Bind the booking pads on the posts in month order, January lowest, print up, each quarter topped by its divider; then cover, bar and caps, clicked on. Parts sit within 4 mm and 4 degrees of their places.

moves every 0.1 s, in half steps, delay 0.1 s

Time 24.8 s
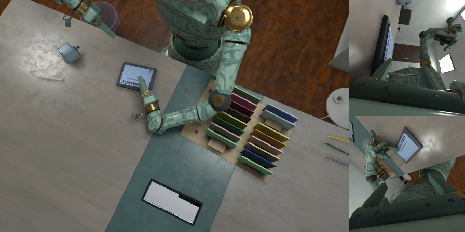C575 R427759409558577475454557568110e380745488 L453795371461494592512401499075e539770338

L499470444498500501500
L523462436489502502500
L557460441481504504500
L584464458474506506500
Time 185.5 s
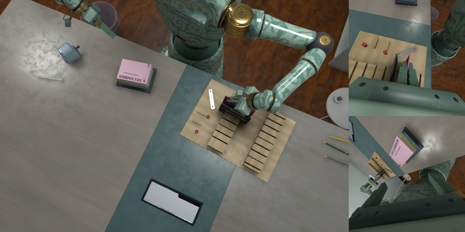C575 R427759409558577475454557568110e380745487 L551784345447579530550501587003e630738382

L478396507509500498500
L453408516517500496500
L426442526529498492500
L405474529535498490500
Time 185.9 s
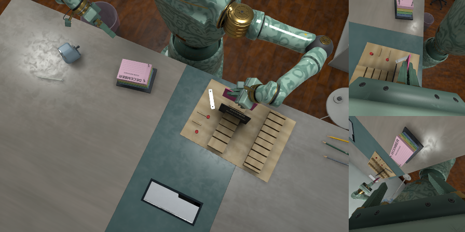C575 R427759409558577475454557568110e380745487 L545764347449578536549492587003e625737371

L396496533537498490500
L394506533537496490500
L395510535538496488500
L396514533538496488500e420502422
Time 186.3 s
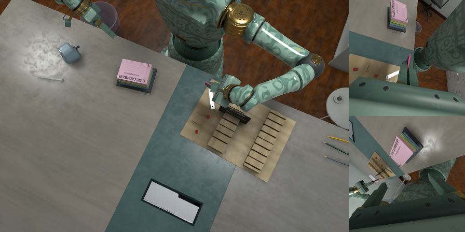C575 R427759409558577475454557568110e380745487 L523763354455570556546465582003e611736351

L394516533538496488500e411504426
L394514533538496488500e405508432
L394514533538496488500
L396514533538496488500
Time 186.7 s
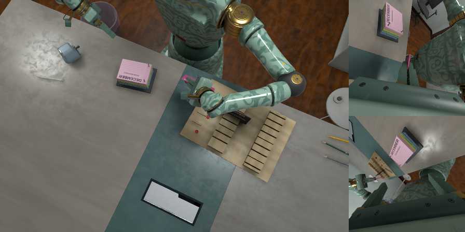C575 R427759409558577475454557568110e380746487 L501766361460556573540439569003e590738337

L396514533538494488500
L394512531538494488500
L395512529538494488500
L395514529537496490500
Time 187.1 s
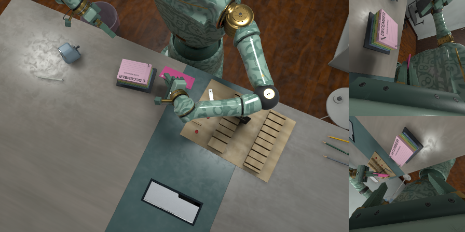C575 R427759409558578475454557568110e380746487 L476769368463535586530417547003e568745330

L396514531537496490500e395542500
L399512530536494488500
L401514526534494487500
L404516525533496489500
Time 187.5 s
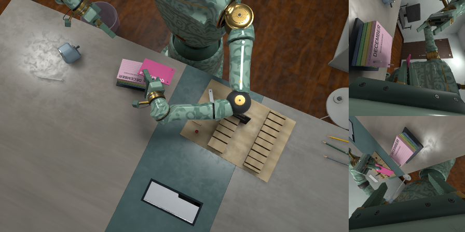C575 R427759409558577475454557568110e380745488 L457771373463516592523406526003e546754331

L413520523531496491500
L425524521527496492500
L441528517520496492500
L454530512516496493500
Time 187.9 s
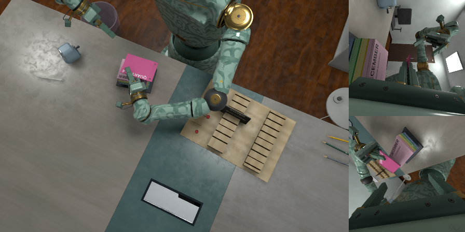C575 R427759409558577475454557568110e380745488 L439775377462499593516401505003e529763338

L471526510511498496500
L486520507
L495512503
hold
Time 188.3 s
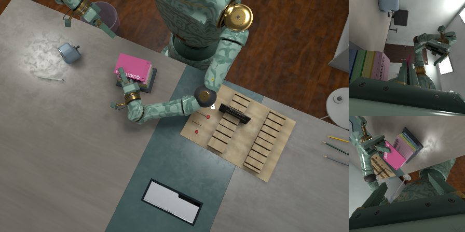C575 R427759409558577475454557568110e380745488 L433780379461494592514401499003e524767342

hold
hold
L503504505498498500500
L504508507496498499500
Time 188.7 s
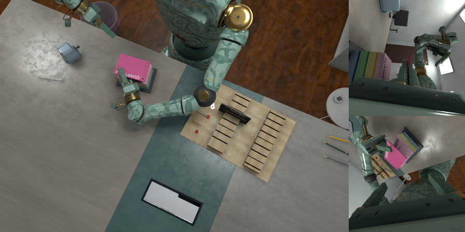C575 R427759409558577475454557568110e380745488 L433781379461494592514401500003e524767342

L505508505496500499500
L501510502
L500514500
L502516500
